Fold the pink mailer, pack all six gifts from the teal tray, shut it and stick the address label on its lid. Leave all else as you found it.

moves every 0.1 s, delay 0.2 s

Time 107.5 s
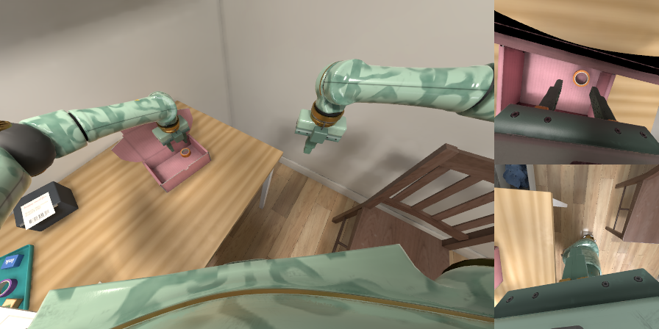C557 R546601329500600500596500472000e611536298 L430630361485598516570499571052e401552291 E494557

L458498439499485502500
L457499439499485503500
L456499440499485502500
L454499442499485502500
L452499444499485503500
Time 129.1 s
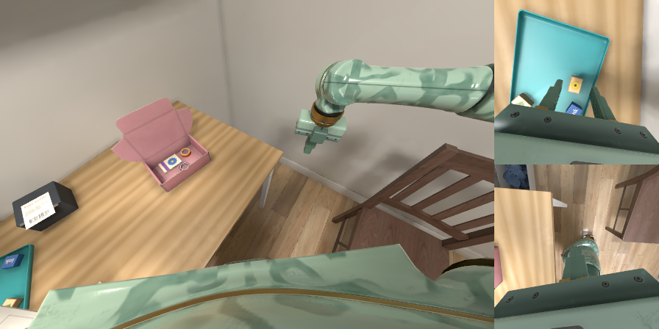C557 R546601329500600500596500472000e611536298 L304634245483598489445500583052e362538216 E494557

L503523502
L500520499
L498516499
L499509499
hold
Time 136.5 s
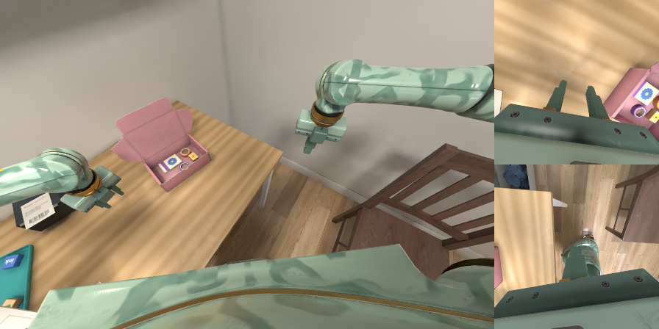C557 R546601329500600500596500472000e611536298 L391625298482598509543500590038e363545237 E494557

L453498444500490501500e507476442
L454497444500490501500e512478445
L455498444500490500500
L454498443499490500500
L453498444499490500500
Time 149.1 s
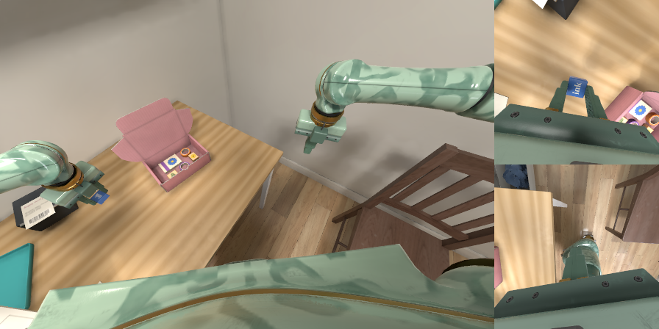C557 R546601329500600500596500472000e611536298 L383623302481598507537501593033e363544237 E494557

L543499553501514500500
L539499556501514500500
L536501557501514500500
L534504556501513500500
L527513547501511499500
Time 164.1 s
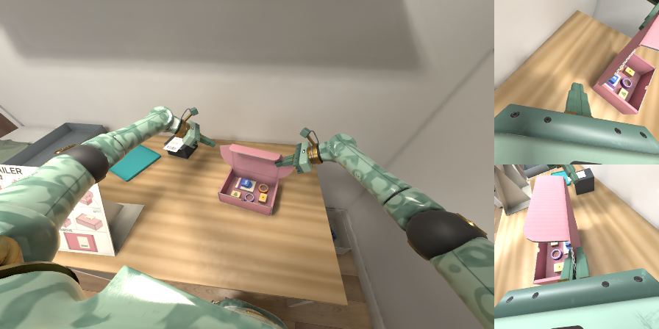C547 R527616360422557525531500595002e585573275 L465618390573567514520499402000e409567313 E518547

hold
hold
hold
L514499492500501500540
L528499484500504500540e496500498
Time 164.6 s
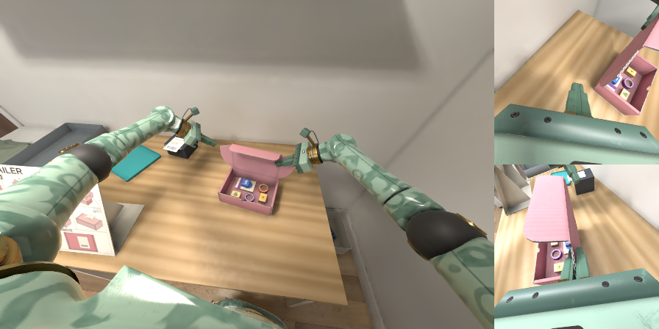C547 R527616360422557525531500595002e585573276 L466618392573567515520500402000e409567314 E518547

Re502497501 L527500474500510500540e495500497
L518501468500516500516e496501497
L516502465500522499500e505503501
L521502467499526499500
L529501475499524500500
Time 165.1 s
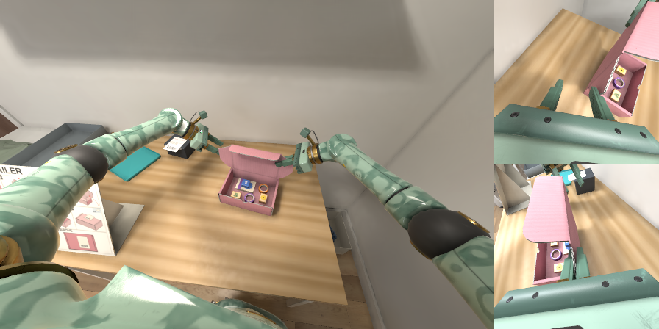C547 R527616360422557525530500595002e585572276 L474618384573568508510500401050e407567313 E518547

L534501484500518500500
L536501490500512500500
L535501492500508500500
L523499496
L509499498
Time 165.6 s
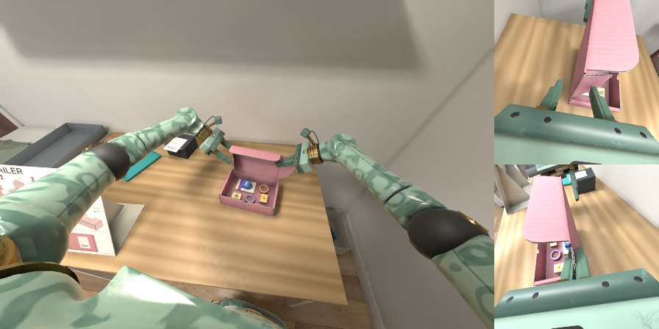C547 R528616360422557525530500595002e585573276 L489619371571567479471500404050e420569317 E518547

hold
hold
L500499500500500500460
L500500500500500500460
L500500500500500500460
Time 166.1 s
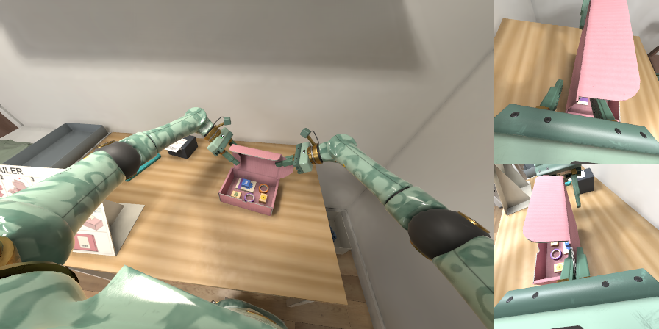C547 R528616360422557525531500595002e585573276 L494619370570567476468500405050e424569318 E518547

hold
hold
hold
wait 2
R500500500500501500540
R500500500500501500540
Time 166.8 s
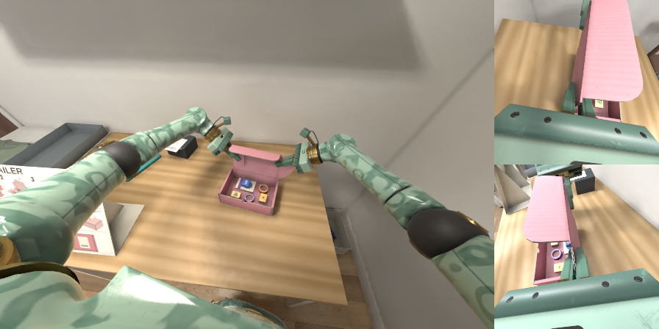C547 R527616360422557525530500595002e585573276 L494619370570567476468500405007e424569318 E518547

R500499500500500500526
hold
hold
hold
R509496497
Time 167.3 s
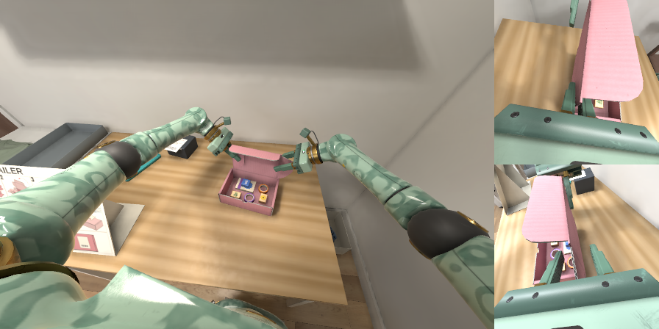C547 R527616360422557525530500595049e585573276 L494619370570567476468500405007e424569318 E518547

R525491492
R539486487
R546484485500501500500
R546492492499511498500
R543509505496528494500
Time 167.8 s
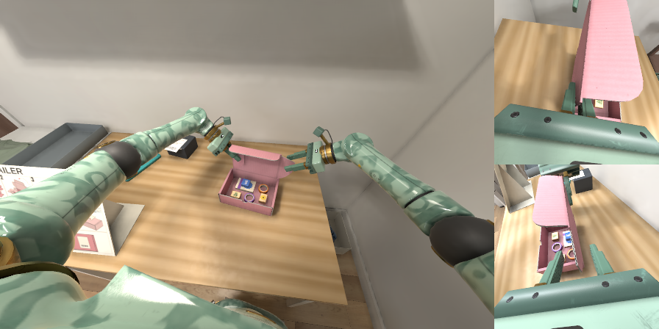C547 R536613357422557525531500595049e593572272 L494619370570567476468500405007e424569318 E518547

R528519514495535493500e524495483
R503518518497530494500e507492499
R482512511e495494508
R471506496500498499500
R467503486500485499500
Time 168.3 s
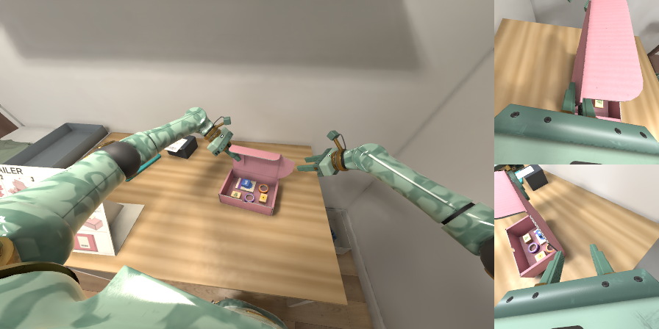C547 R553617360444566550567501574049e605570264 L494619370570567476468500405007e424569319 E518547

R464503483499476499500
R462502490499474500500
R461502501500478500500
R462501509500484500500
R464500513500490500500
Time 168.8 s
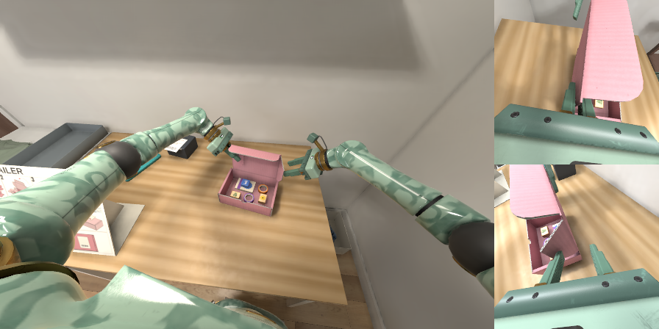C547 R535619356433567532543500590049e598571269 L494619370570567476467500406007e424569319 E518547

R471499511500494500500
R485499505
R495499501
hold
hold
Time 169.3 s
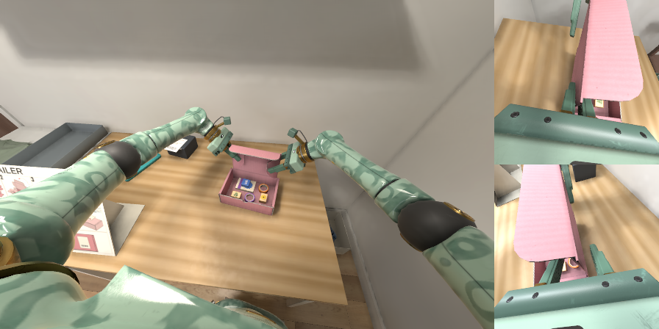C547 R523619360429567522530500595049e581570279 L494619370570567476468500405007e424569318 E518547

R499499500501500500460
R500499500501500500460
R501499500500500500465
hold
hold
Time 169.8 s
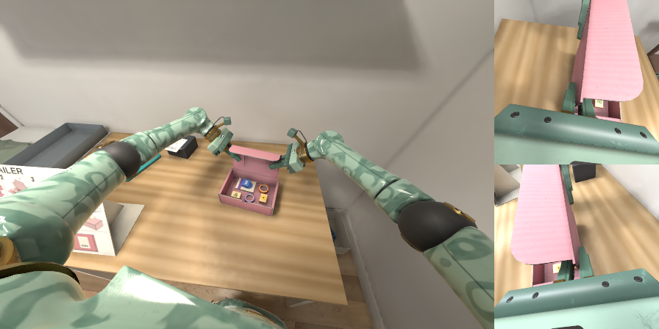C547 R522619360429567522530500595008e581570279 L494619369570567476467500406007e424569318 E518547

hold
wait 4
R501499502
hold
R501499502
hold
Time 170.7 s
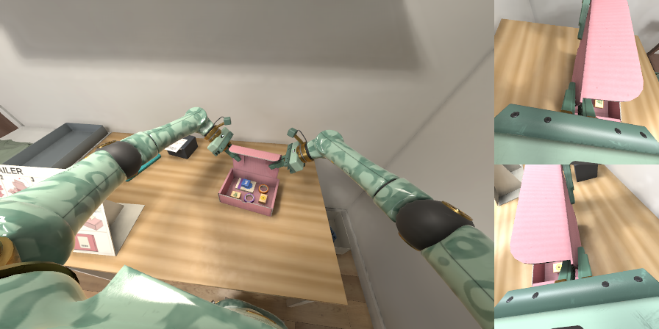C547 R522619360429567521529500596007e580570279 L494619370570567476467500406007e424569319 E518547

hold
L500500500500499500540
L500500500500499500540
L500500500500499500540
L501499499500499500540
L501499499500499500540
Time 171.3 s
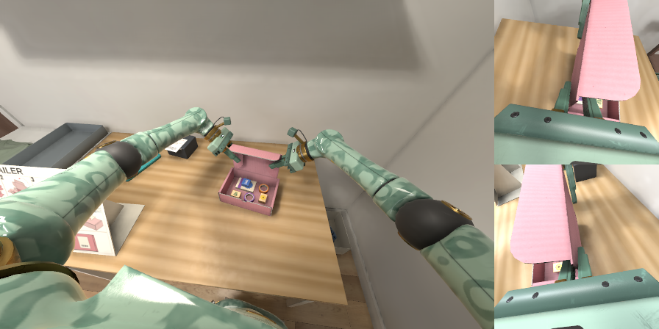C547 R523619361429567522530500595007e580570279 L494619370570567476468500405037e424569318 E518547

L500499499500500500540
L499499500500500500525
L500499500
hold
hold
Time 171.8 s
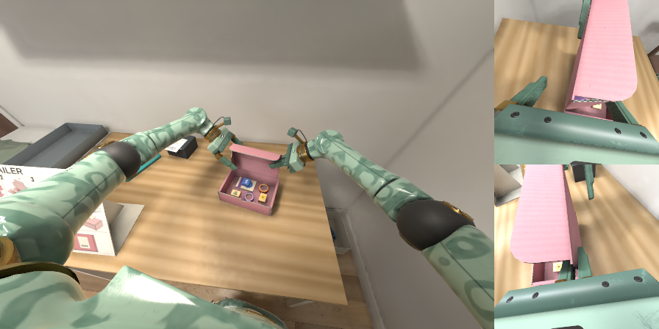C547 R522619361429567523530500595006e580570279 L494619370570567476468500405108e424569318 E518547

hold
hold
L495494501
L486486504
L478477507
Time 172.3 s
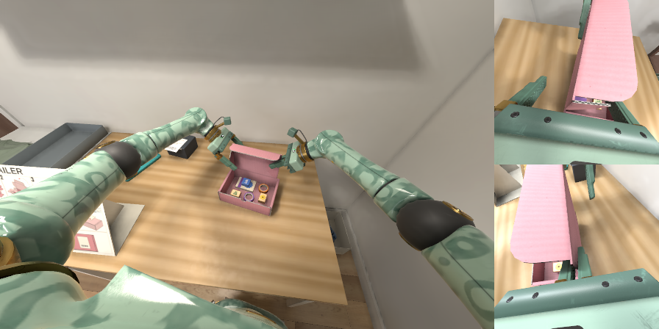C547 R522619361429567522530500595006e580570279 L494619370570567476468500405108e424569318 E518547

L474472509501500500500
L478465512505501499500
L486457516511501499500e485479502
L493456517514501499500e486478502
L496461515513501499500
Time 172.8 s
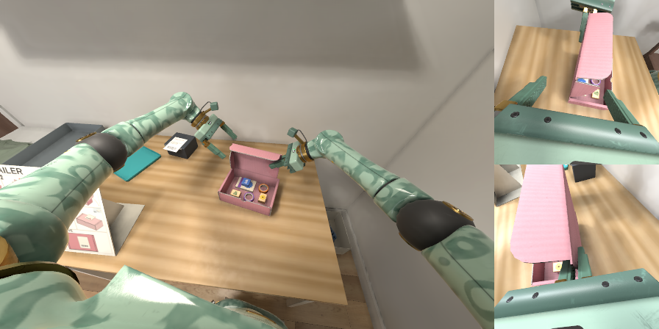C547 R522619361429567522530500595006e580570279 L484605375571568480468505405108e418563319 E518547

L498473510509501499500
L500487504
L501496500501500500500
hold
hold
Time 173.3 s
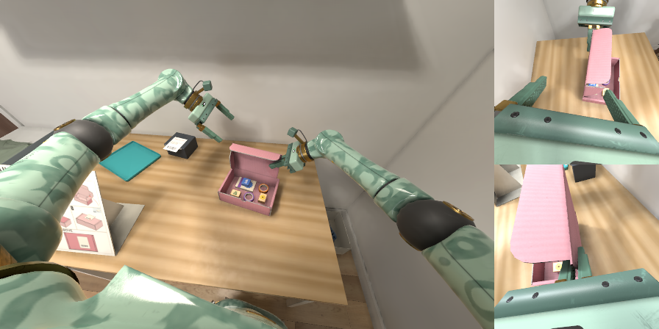C547 R522619361429567522530500595006e580570279 L482590381571569490467521408108e414556319 E518547

R500499500500500500540 L511503496500500500460
R500499500500500500540 L522507493500500500460
R500500500500501501540 L528508491500500500460
R502498499500501501540 L528507491501500500460
R512488495500500500540 L528508490500500500460
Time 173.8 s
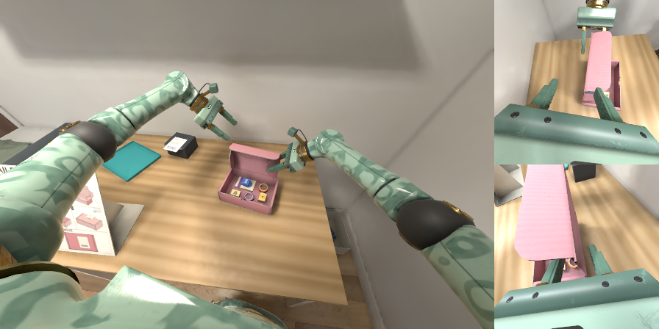C547 R522619361429567522530500595049e580570279 L488592379571570490467521408055e415557320 E518547

R524478490501500499522 L528510490500500500471
R531479478505501495500e551491479 L526512489
R531488465510502489500 L523515487
R524503453514502484500 L518517486
R515515446517503480500 L514518487
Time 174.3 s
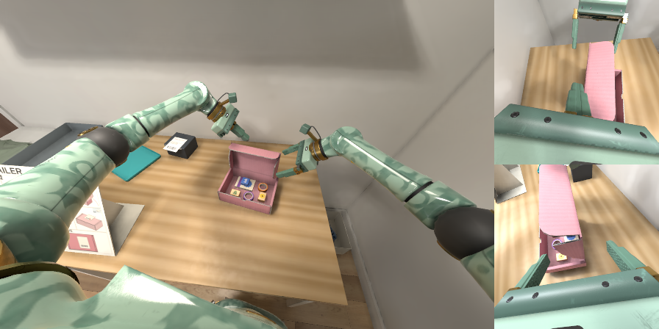C547 R532612355433569527532494595108e593568274 L502598374571570490467521408000e420561320 E518547

R506523443518503479500e533507462 L508512492
R498525445518502479500e518520466 L503505496
R484523461514502485500e499528482
R469520482508502492500
R471514495503501497500
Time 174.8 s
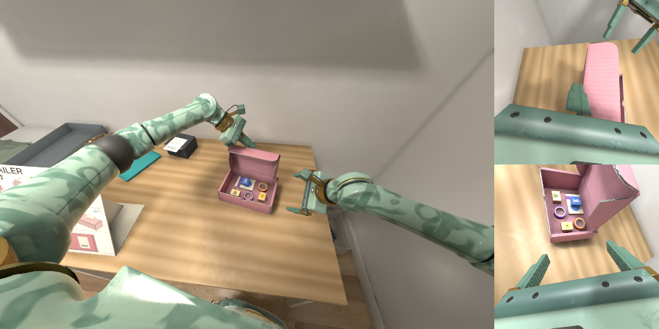C547 R537621328462576553528455585108e614570254 L508604370571570490467521408000e421565319 E518547

R485506499 L499500501
hold
hold
hold
hold
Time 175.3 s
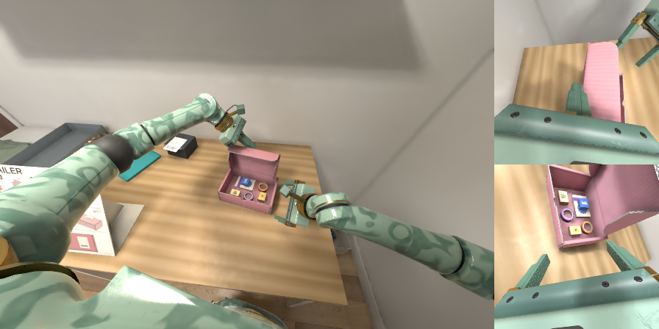C547 R528626325466575557527450582108e608578255 L508604370571570490467521408000e421565319 E518547

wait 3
R495499508500497500460
R491499515500495500460
R489501515500497500460
R490504509500499500460
R491507507500500500460
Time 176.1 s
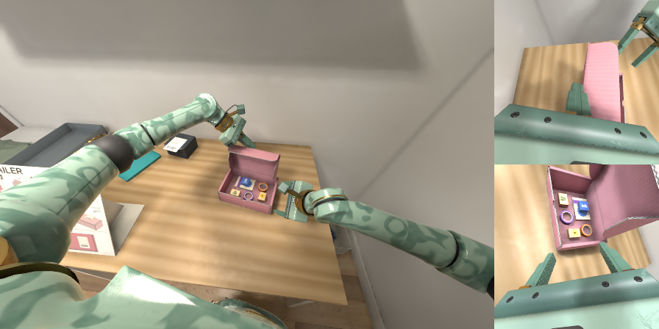C547 R527626329464575555524450583069e607577258 L508604370571570490467521408000e421565319 E518547

R493509507500500500470
R495511506
R497511504
R499510501
R500509500 L499499499
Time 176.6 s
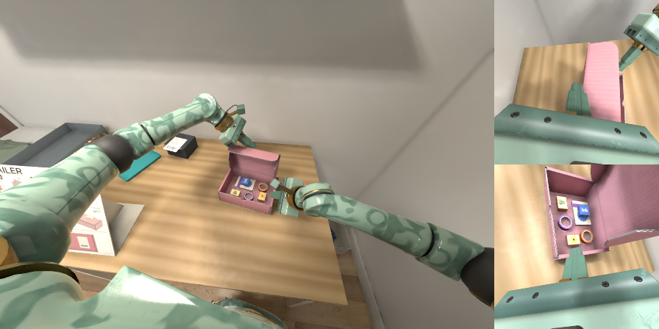C547 R523629333463575555523450584000e602579261 L508604370571570490467521408000e421565319 E518547

R500508499 L495501496499499500500
R500506500 L491503492498497501500
R500505499 L493506487496500502500
R500504499 L497509483494503502500
R500503500 L500513482493505503500
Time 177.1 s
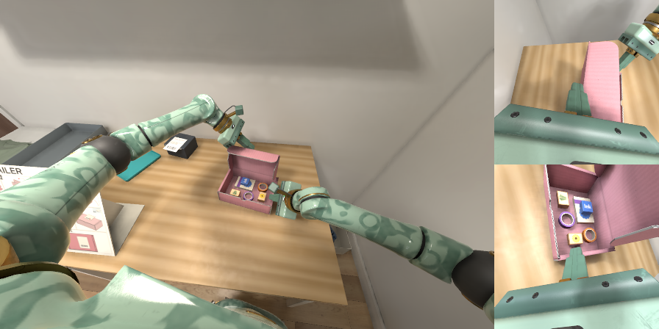C547 R522635334463575555523450584000e600581261 L506604369571570491468520407000e418565318 E518547

L502516483493506503500e506501502
L504517484493506503500
L504515486493505502500
L502514486493505502500
R500499498 L501514486495504502500
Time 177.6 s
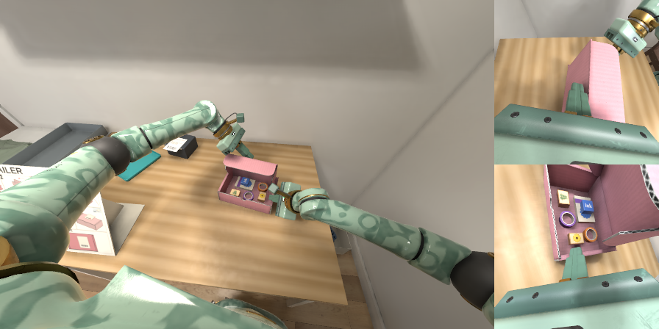C547 R522636334463575555523450583000e600582260 L505610360567571478461508408000e420566319 E518547

R498488489 L500513487497503501500
R493476479 L498511488
R479464479497500501500 L498506492
R465460484494500502500
R453461492492500502500
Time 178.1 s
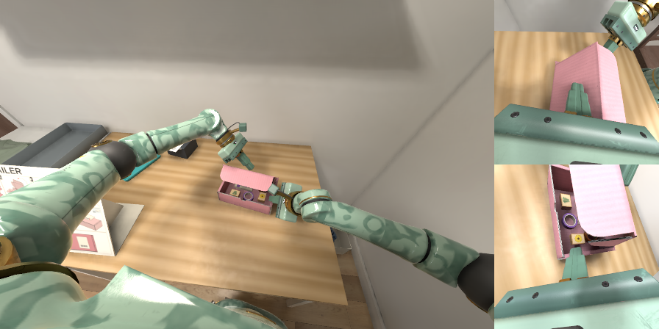C547 R521631329463575555523450584000e602581259 L505617353564570468456500410000e421569318 E518547

R449466498491500502500e464482535
R454478508494500502500e462484531
R465490516497500501500e466491522
R480497512
R493498505
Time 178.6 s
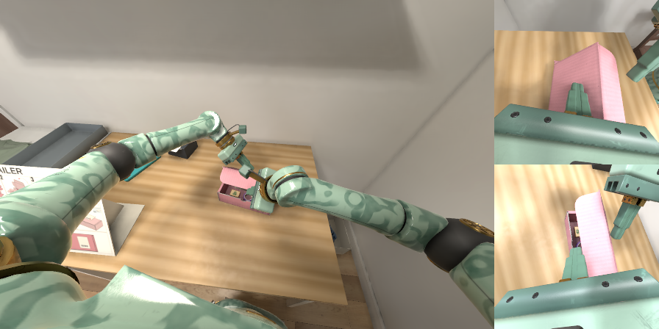C547 R499614327461580546525461589000e588574274 L505617353564570469456500410000e421569318 E518547

hold
hold
R497508496502502500500 L499501494500502500500
R495515494503504499500 L498503490500504500500
R497516498 L498504492500504500500
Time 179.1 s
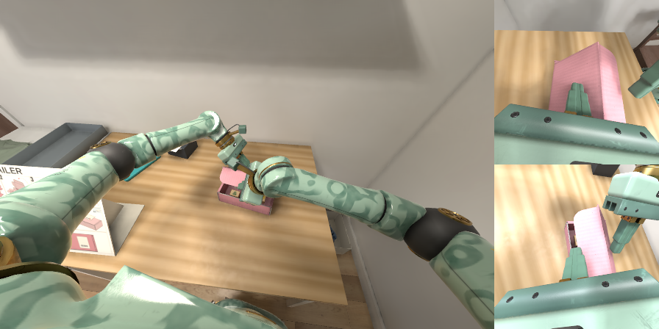C547 R494613330460580545525462589000e582573277 L505617353564570469456500410000e421569318 E518547

R501515504503502499500 L499503496
R503518508513501496500 L500504497
R503521507522500493500 L499505496
R503520506521500493500 L498505495
R503518506515500495500 L498505495
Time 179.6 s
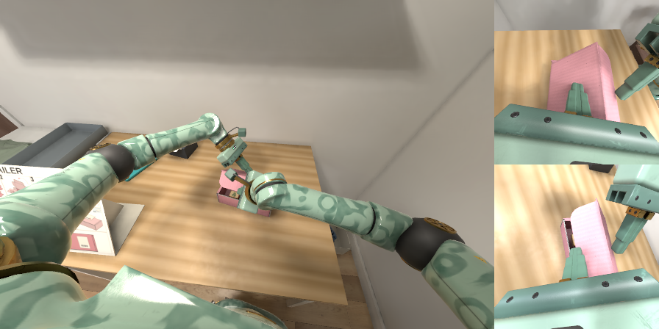C547 R493621331465576554527453584000e580580274 L505619350562570466452500412000e420570317 E518547

R503516508508500497500 L499507495
R503514508 L499508494
R502511506 L499509494
R502508504 L499510494
R501505502 L498510494500500501500
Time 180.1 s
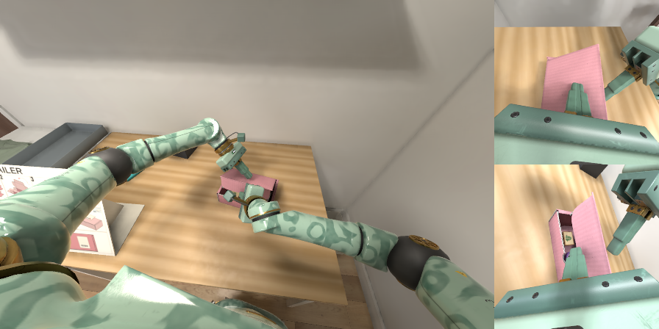C547 R494631334470564570523433571000e578587269 L504622348562570466452500412000e418572316 E518547

R501504500 L498511493
R500501498 L498512494
R500497495500501500500 L498513494
R503488488495500502500 L498513495
R507480481490500504500e517488503 L499512496
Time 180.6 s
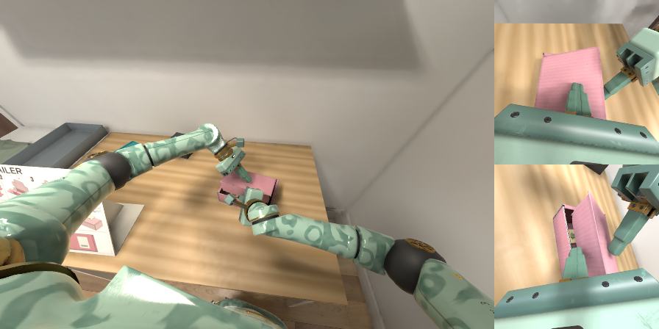C547 R494635334470565570522434571000e578589268 L503626346563570467453501412000e418574314 E518547

R513472484491500503500 L499512497
R515472489 L499511498
R511482495 L500511498
R504493498 L500509499
L500506499
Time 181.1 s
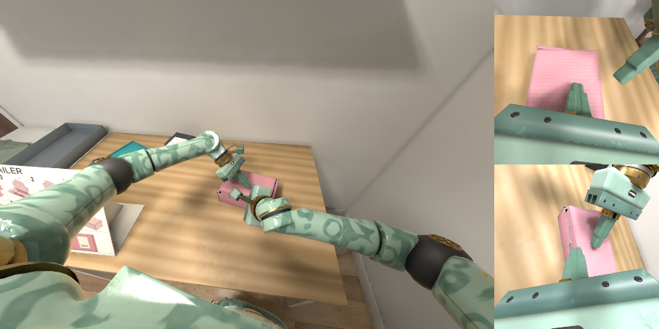C547 R498626327467571563525442578000e585584269 L503632344562571466452500412000e418576313 E518547

L500505500
L500504500
L500503500
hold
hold
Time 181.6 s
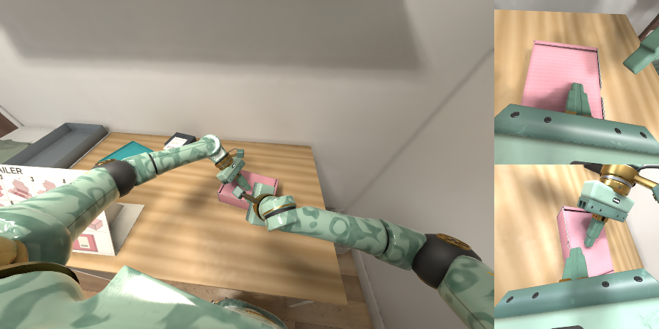C547 R500623326467571562525443578000e587583269 L503636344562571466452500412000e419578312 E518547

hold
Le504512493
Le507521488
Le509524486
Le511523487
L501500500e514523486
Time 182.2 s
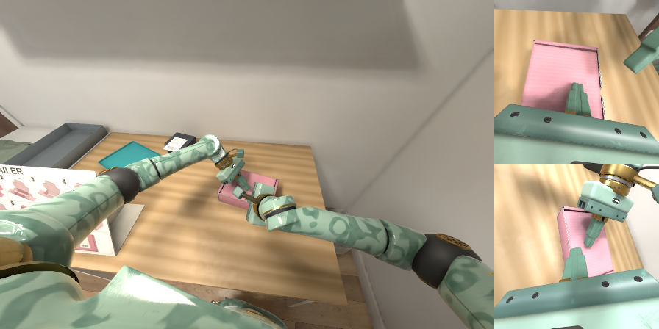C547 R500623327467571562525443578000e587583269 L503636344562571466452500412000e421582310 E518547

Le517522485
Le520521485
Le522519486
Le524518486
Le526516487
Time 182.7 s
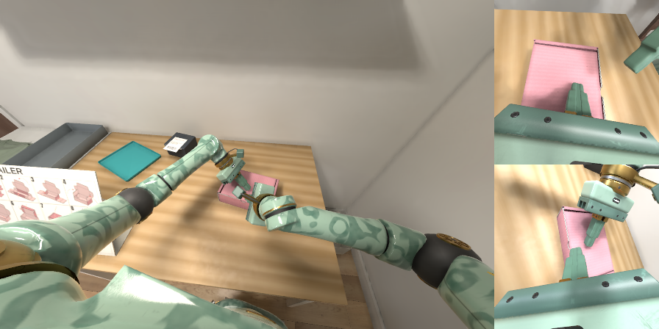C547 R500623327467571562525443578000e587583268 L503636344562571466452500412000e428594303 E518547

L500500500e528514487
Le528511489
hold
hold
R500499500
